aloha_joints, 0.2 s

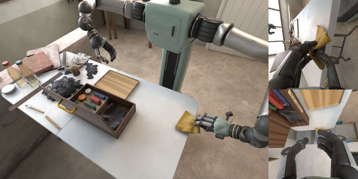R joints 114 71 -101 122 -48 34 -20, 468 -146 242, 8 75 -66, -100 3 -7, 26, tips 0 -23 145, 23 21 147, 0 21 147, -23 22 146. L joints 102 81 -123 82 -67 65 6, 415 409 65, -2 -87 -49, -7 50 -87, 0, tips 0 8 145, 23 2 145, 0 -10 149, -23 0 145. Torso joints 586. Base. Camera 885 418 729, -49 -46 -74, -64 77 -4
[1.774, 1.406, -2.155, 1.435, -1.177, 1.136, 0.097, 0.00, 0.000, 0.008, 0.145, 0.023, 0.002, 0.145, 0.000, -0.010, 0.149, -0.023, 0.000, 0.145, 1.988, 1.244, -1.763, 2.135, -0.832, 0.592, -0.348, 0.21, 0.000, -0.023, 0.145, 0.023, 0.021, 0.147, 0.000, 0.021, 0.147, -0.023, 0.022, 0.146, 0.586, 0.000, 0.000, 0.000]

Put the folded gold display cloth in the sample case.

[1.865, 1.403, -2.126, 1.491, -1.298, 1.007, 0.123, 0.00, 0.000, -0.003, 0.140, 0.023, 0.003, 0.144, 0.000, 0.002, 0.145, -0.023, 0.002, 0.145, 1.987, 1.244, -1.763, 2.134, -0.832, 0.592, -0.348, 0.22, 0.000, -0.023, 0.145, 0.023, 0.021, 0.147, 0.000, 0.022, 0.146, -0.023, 0.022, 0.146, 0.586, 0.000, 0.000, 0.000]
